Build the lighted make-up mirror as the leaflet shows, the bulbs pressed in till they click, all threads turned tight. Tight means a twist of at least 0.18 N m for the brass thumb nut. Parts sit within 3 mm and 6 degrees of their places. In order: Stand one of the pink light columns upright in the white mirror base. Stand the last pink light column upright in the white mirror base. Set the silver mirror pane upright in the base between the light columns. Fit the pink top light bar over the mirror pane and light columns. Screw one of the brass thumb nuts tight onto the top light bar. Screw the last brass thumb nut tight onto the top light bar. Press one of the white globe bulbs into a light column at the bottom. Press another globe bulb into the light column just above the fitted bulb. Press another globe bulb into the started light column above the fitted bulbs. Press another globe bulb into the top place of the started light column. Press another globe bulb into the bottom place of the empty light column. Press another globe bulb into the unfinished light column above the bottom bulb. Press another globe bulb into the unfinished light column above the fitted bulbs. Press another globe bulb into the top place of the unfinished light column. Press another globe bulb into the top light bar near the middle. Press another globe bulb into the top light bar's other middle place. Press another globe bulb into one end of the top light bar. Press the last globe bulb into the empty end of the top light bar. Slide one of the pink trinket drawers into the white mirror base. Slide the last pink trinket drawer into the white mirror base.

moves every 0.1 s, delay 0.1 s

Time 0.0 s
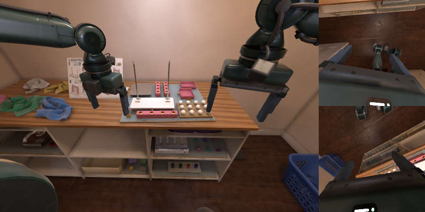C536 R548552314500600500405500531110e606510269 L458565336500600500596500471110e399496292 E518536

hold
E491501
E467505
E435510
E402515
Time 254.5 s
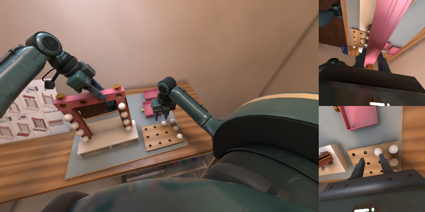C544 R503629360491600499595508529043e562598314 L444579348540590515469499595032e411548268 E465544

R505505502e504492507
Re504496503
hold
R499500501
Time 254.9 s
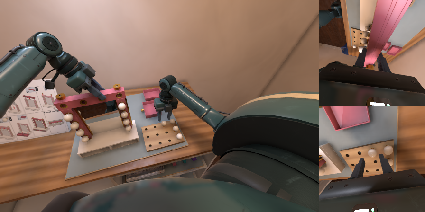C544 R506632361495599489596508528043e564594319 L444580348540590515469499595032e411548268 E465544

hold
hold
hold
R500512500e504499500
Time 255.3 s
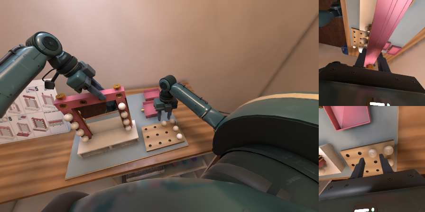C544 R506631362495599489596508528043e564594319 L444579348540590515469499595032e411548268 E465544

R500523499e507498500
R500525499e505500499
R500520500500501500460
R500512500500501500460
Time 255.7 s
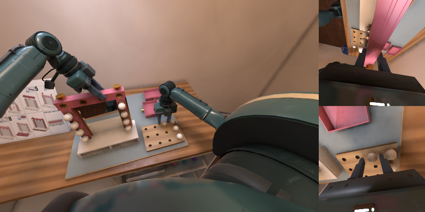C544 R506640361495599489596508528043e565593319 L444579348540590515469499595032e411547268 E465544

R499504501500500500460
hold
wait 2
R500499500
R500490500
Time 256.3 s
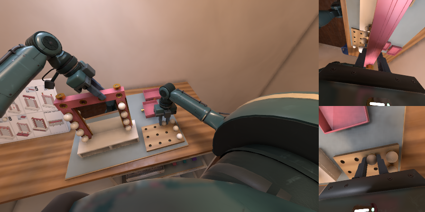C544 R506642361495599489596508528028e565594318 L444579348540590515469499595032e411547268 E465544

R499478499e505491507
R491466495503499502500e508486511
R481461488506498505500e510484512
R470461480509497507500e504491507
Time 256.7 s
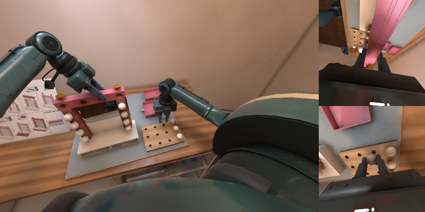C544 R505633360494599492596508528028e567590321 L444579348540590515469499595032e411547268 E465544

R462464474511497509500
R459467471513496511500
R459467469514496511500
R459468467515496511500
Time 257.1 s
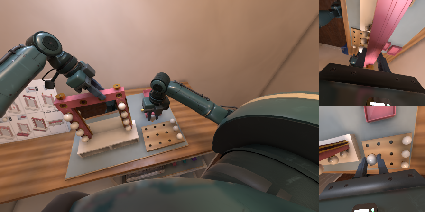C544 R489616350481598508592515535028e566589323 L445579348540590515469499595032e411547268 E465544

R460470464517496511500e476511497
R462472463518496512500e472513494
R462473462520496512500
R461474462522496512500
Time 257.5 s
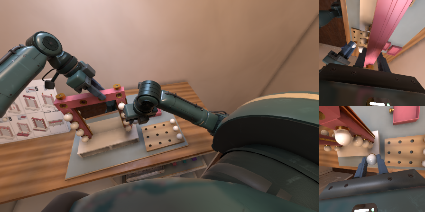C544 R472602334463588530587521545028e556594321 L445579348540590515469499595032e411548268 E465544

R460474463525496513500
R460474470528496514500e464509489
R461475480530497514500e470507489
R463477495531498514500e479499499
